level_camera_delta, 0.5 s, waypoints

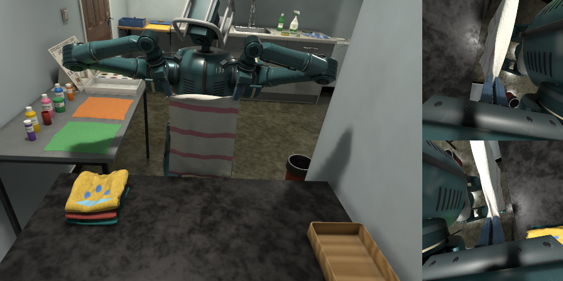R -133 413 1019, 30 93 20, 3 20 -98, 4. L 129 413 1022, -15 97 19, -3 -20 98, 4. Base. Camera 1540, 4 52 85, 100 -8 0

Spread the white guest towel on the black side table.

R499550497500500501496 L500550496500500500496 B500500500
